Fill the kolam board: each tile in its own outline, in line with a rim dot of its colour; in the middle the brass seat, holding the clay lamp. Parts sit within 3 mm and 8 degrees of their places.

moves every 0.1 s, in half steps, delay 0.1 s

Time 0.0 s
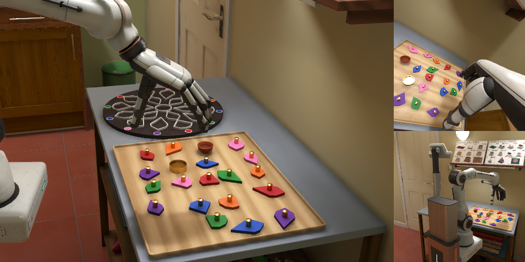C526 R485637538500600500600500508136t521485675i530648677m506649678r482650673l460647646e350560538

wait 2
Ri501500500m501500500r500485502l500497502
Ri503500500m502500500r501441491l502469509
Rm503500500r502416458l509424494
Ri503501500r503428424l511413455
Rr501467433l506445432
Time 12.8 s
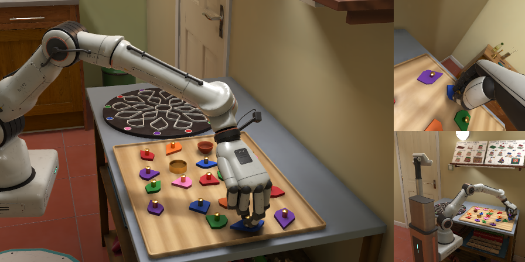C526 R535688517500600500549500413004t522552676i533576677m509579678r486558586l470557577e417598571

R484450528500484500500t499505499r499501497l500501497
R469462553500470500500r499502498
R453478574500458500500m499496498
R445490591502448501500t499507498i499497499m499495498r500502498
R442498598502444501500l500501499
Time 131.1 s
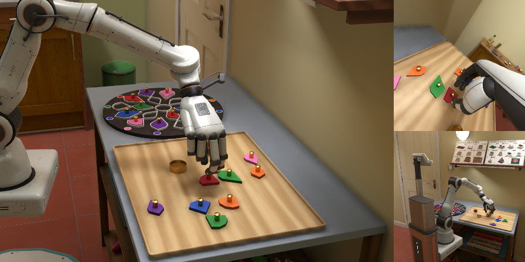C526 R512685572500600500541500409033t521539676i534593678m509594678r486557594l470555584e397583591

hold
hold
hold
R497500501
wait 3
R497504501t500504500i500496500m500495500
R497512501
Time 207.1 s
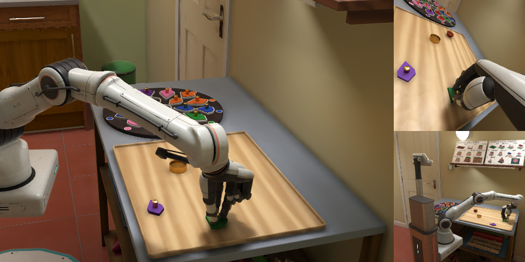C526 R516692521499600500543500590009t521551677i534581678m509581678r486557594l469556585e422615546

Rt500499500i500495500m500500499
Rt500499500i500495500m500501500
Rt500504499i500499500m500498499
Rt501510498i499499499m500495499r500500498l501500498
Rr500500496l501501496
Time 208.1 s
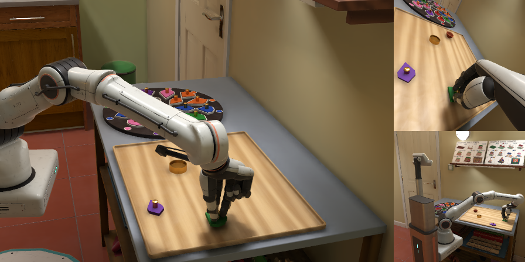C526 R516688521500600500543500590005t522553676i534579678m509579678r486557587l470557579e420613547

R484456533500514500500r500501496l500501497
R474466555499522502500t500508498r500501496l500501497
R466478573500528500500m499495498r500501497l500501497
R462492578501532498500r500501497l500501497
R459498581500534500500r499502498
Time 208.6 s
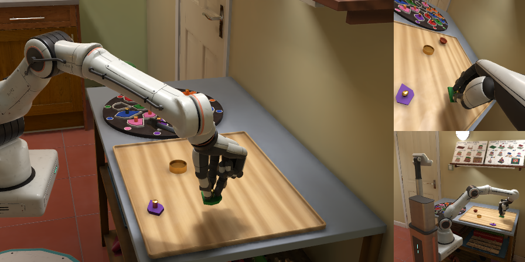C526 R510680534500600500559500581005t521553677i533579678m509579678r486559582l469559574e406594559

R455496590500536500500
R452496600501540498500
R446496610501544498500
R444498616500548500500
R447498608500544500500
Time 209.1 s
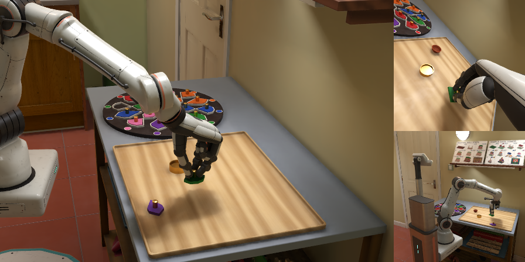C526 R498679560500600500585500553004t521553677i533579678m508579678r485560580l469559572e381578579

R451498597500540500500
R458498583500536500500
R466498571503528499500
R472498560502524501500
R472500556501524503500
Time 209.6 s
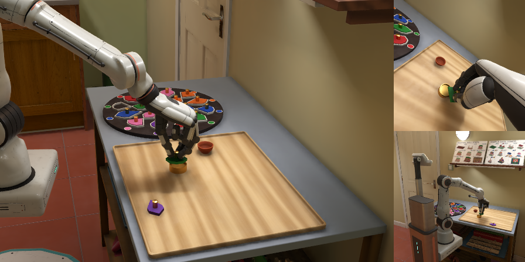C526 R486680584501600500598499521004t521553677i533579678m508579678r485560580l469559572e359575588

R474498555502522501500
R475498553500520500500
R475498553500522500500
R475500553502522501500
R476498551502522501500
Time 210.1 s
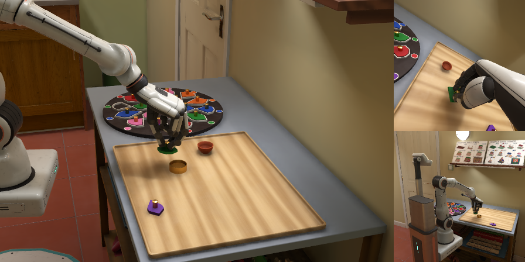C526 R479679599501600499600499500004t521553677i533579678m508579678r485560580l469559572e350576587

R475500553502522501500
R470500560501526503500
R468500565501528503500
R470498566500528500500
R463500580500534500500t499507498r500501499
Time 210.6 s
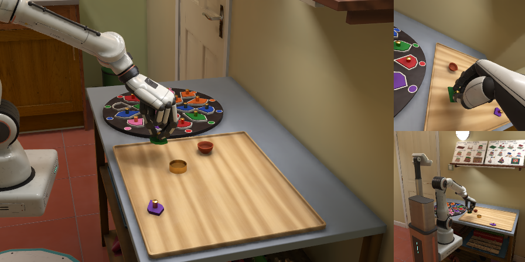C526 R471679615500600500597500476004t521553677i533579678m508579678r485560580l469559572e349576583

R457500593501538503500
R449500607501544503500
R448502611501546503500
R445504614502548505500
R444504616502548505500
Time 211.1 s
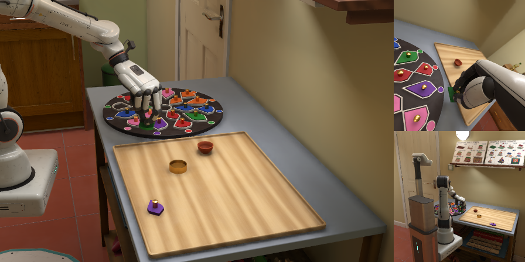C526 R459679642502600499580498440005t521553677i533579678m508579678r486561579l469559572e363575592

R444502616502548505500
R444502616502548505500
R444504616502548505500
R443504613502548507500
R445508614502548505500
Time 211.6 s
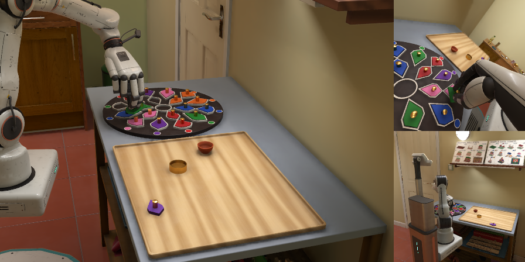C526 R444679673503600499545498411005t521553677i533579678m508579678r486561579l469559572e377582619

R446514610504546506500
R456522588504536506500
R468526565505528504500
R484524535503516503500
R493518513
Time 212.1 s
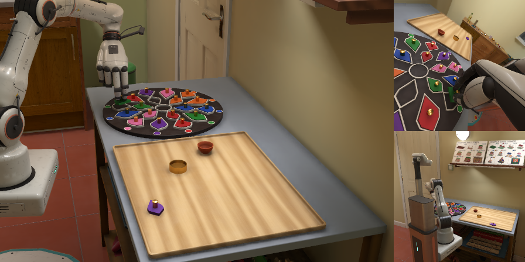C526 R432684697502600499512498401005t521553677i533579678m508579678r486561579l469559572e382595639

R499510502
R501502498503500503500
hold
hold
hold
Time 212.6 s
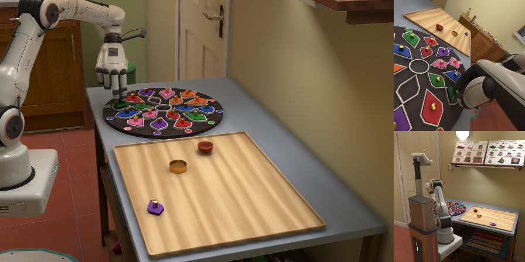C526 R432686698500600500511500401005t521553677i533579678m508579678r486561579l469559572e383595639

hold
R499500496
hold
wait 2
R498498499500498500500
R498500499500494500500
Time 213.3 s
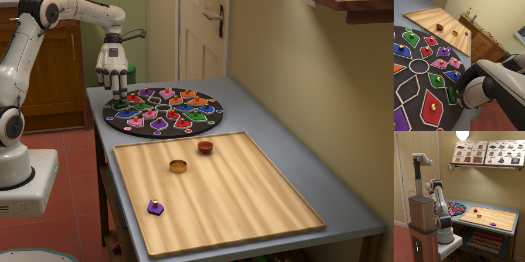C526 R432686698500600500511500401005t521553677i533579678m508579678r486561579l469559572e383595639

R498504499501494498500
R499506497501496498500
R501508498
R500508500
R499508497
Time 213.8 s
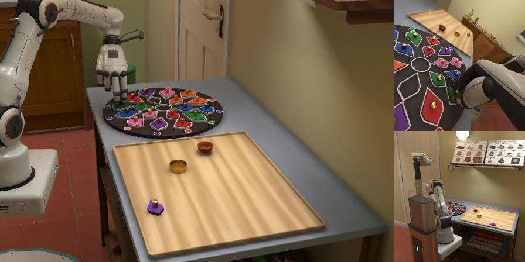C526 R432688698501600500515500401005t521553677i533579678m508579678r486561579l469559572e382595639

R499504497
R499502497
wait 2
Rt499505499i500498499m500496498
Rt500502500i500499500m500499500
Rt500499500i500501500m500501500
Rt500499500i500502500m500502500
Rt500498500i500502500m500502500
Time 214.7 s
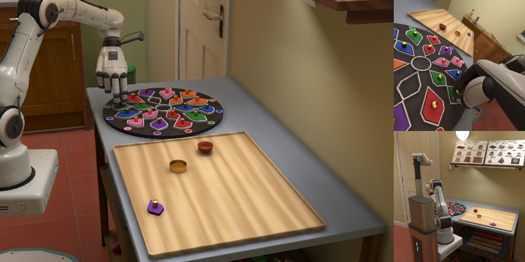C526 R432689698501600500515500401007t521552677i534580678m508580678r486561579l469559572e382595639

Rt500498500i500503500m500503500
Rt500494500i500506500m500507500r500499502l500499502
Rt500487499i500511500m500511500
Rt501485499i500510500m500511500r500497508l501497507
Rt501490499i500507500r500498505l501499504
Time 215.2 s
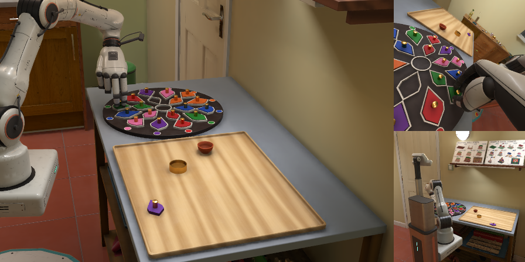C526 R432690698501600500515500401029t521540676i534591678m508591678r486559583l469558575e382595639

Rt500498500r500496506l501498508
Rt500502501r500498505l501499506
R501496498r500498504
R501490498r500500503
R499482497t500501500r500501502l501500501
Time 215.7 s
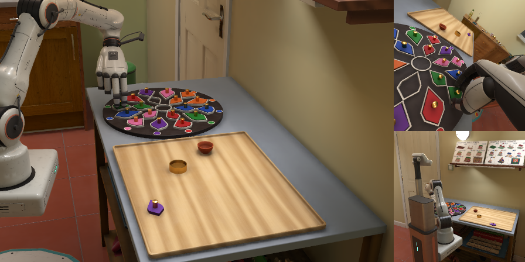C526 R432689698501600500515500401034t521538677i534593678m508594678r486556591l469556584e382595639

R499474497r500501502
R500470494r500501502
R505472479
R513478456
R523488428500502500500
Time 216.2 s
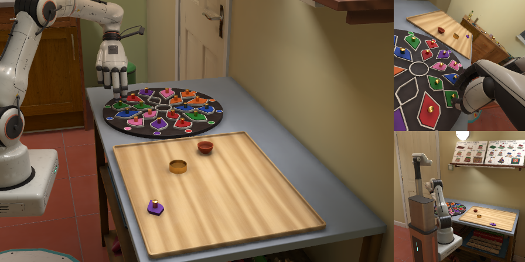C526 R434682693501600500515500401033t522539677i534593678m508594678r486557593l470556584e381591634

R530494404500504500500
R534498391
R535498387498504499500
R536498386
R536498381497504501500
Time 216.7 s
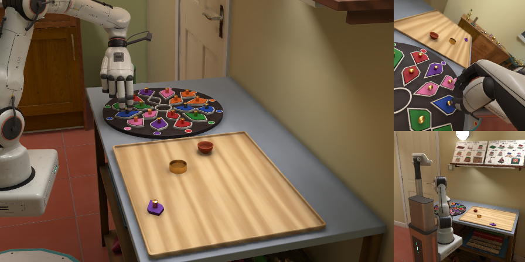C526 R443682665500600501512501401033t522539677i534593678m508594678r486557593l470556584e379582616

R534498380497504501500
R535498383496504499500
R536498381496504499500
R534498380496504499500
R534498379496504499500
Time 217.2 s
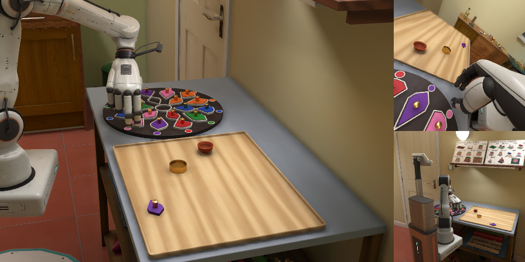C526 R453682633499600501509501400033t522539677i534594678m508594678r486557593l470556584e374577601

R534498380496504499500
R532498380497504497500
R531498377497504497500
R531498375496504499500
R531498377496504499500
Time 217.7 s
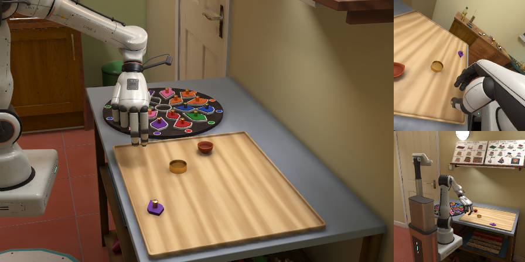C526 R461682600500600501506501400033t522539677i534594678m508594678r486557593l470556584e369576592

R529498377496504499500
R529498377496504499500
R529498377496504499500
R528496378496504499500
R525496382496504499500
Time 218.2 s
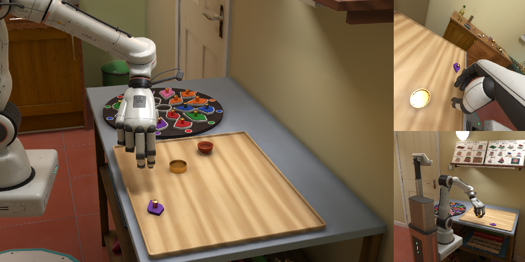C526 R469682568499600502502502400033t522539677i534594678m508594678r486557593l470556584e369576589

R525498382494504498500
R525502386495504496500
R523506392
R517508417496502499500
R512510443
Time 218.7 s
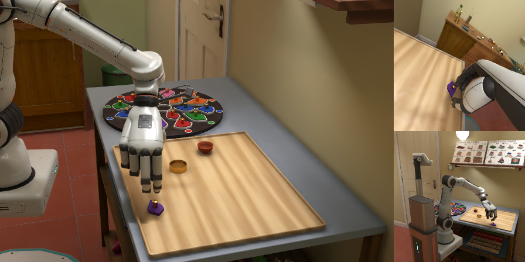C526 R475683539500600502500502400033t522539677i534594678m508594678r486557593l470556584e376577585

R508508471496502499500
R504506489
hold
hold
hold
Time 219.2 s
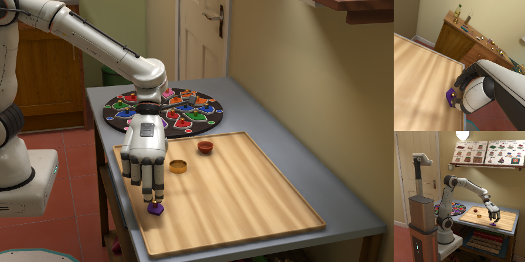C526 R476684535500600500499500400033t522539677i534594678m508594678r486557593l470556584e379577585

hold
hold
R497500501
hold
R499500502
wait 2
R500506500t500503500i500498500m501497500
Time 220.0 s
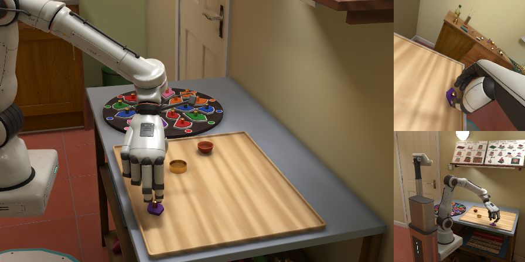C526 R476685535500600500499500400033t522539677i534594678m508594678r486557593l470556584e379577585

R500514500t500506500i500496500m501495500
R500522500i500496500m500495500
R502524501t500505500i500496500m500495500
R502522501t500505500i500496500m500495500
R500516500t500505500i500496500m500495500
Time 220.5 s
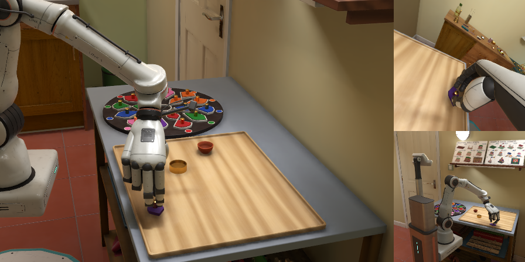C526 R477690536500600500499500400021t522545677i534589678m509588678r486557593l470556584e382578584

R498508499t500505500i500495500m500495500
Rt499505500i500495500m500495500
Rt499505500i500495500m500495500
Rt500505500i500495500m500494500
Rt500500499i500495500m500499499
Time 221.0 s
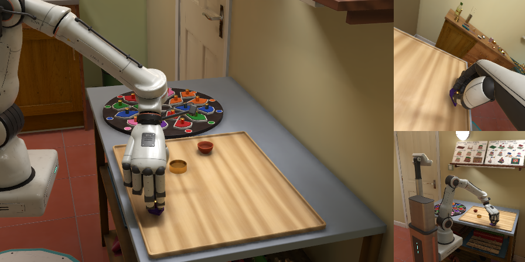C526 R477692536500600500499500400008t521552677i534581678m509581679r486557593l470556584e382578584

Ri500495500
Ri500495500
Rt500504499i500499499m500497499
Rt501509498i499499499m500495499r500501498l500500498
Rt501512497i499499498m499495498r500500496l501500496
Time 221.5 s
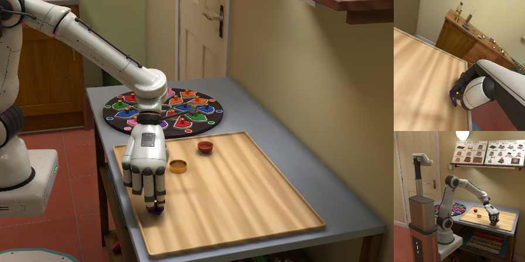C526 R477692536500600500499500400006t521551676i534577678m509580678r486557593l470556584e382578584

Rt501509498i499497499r500500496
R497486501t500507498r500500496l501501496
R497472501t500505498r500500496l501501496
R499456504500498500500t499505499i499498499m500496499r500501496
R499450510500496500500r500501496l500501497
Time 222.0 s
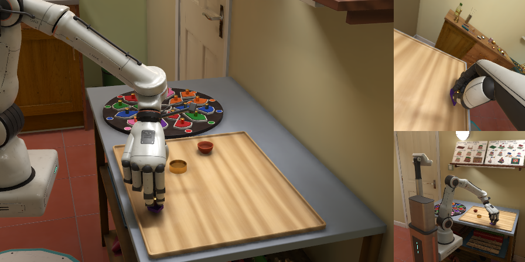C526 R476688536500600500499500400004t522553676i533577678m508580678r486557587l470557578e379577585

R498454531500484500500r500501496l500501497
R493466555500472500500t500507498l500501497
R491482580500460500500t500508497i500497499m500495498r499501497l500501497
R491494597500450500500
R492500606500444500500t499507498r499502498l500501498
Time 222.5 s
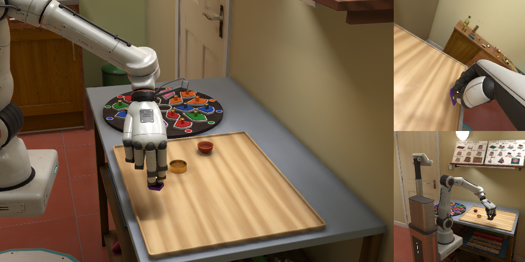C526 R475679550500600499524499403004t522553676i533577677m509580678r486558582l470558574e365575588

R492500607503444499500l500501499
R491500609503444499500
R490498607502444501500r500502499
R490498607504444501500
R491500609504444499500
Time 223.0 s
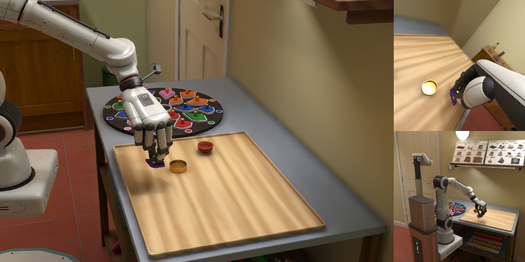C526 R473679580500600498570499429004t522553677i534577677m509580678r486560580l469559572e351576586

R491500609504444499500
R491500609504442501500
R492498607504442501500
R493498610504444499500
R492500607504444499500
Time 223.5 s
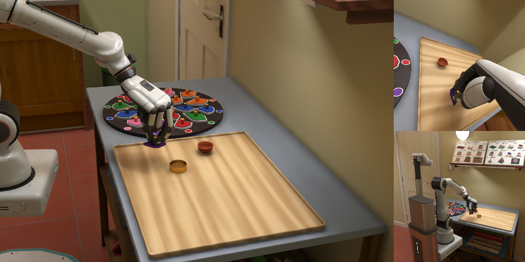C526 R471679609500600498597499475004t522553677i534577677m509580678r486561580l469559572e346576583

R491500609504442501500
R493498610504444501500
R493498610504444499500
R492500607506444500500
R494498608506444502500
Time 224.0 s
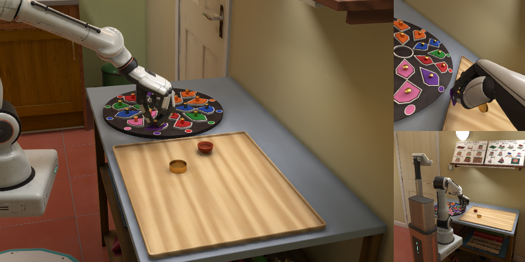C526 R468679639501600497596500527004t522553677i534577677m509580678r486561580l469559572e353575584

R494498608504444501500
R493498610504442501500
R491500609506442502500
R491498609506444502500
R493498610506446500500
